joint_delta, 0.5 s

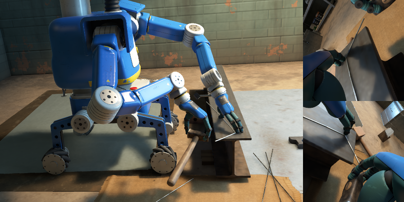R joints 1 61 -32 135 17 -86 76, 392 -279 219, -9 0 -100, 92 -38 -9, 56, tips 14 12 124, 25 78 125, -2 89 126. L joints 77 14 -97 78 44 -33 33, 535 -168 192, 23 7 -97, -35 94 -1, 96, tips 15 38 105, 21 -132 106, 4 -132 107. Torso joints 20. Base. Camera 379 -1467 784, -12 94 -33, 99 10 -8

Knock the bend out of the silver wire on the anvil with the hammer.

R536476489465479497487485t504537491i495481496m505484497 L496478478467529504477500t502495505i505512508m503508505 T499 B500500500
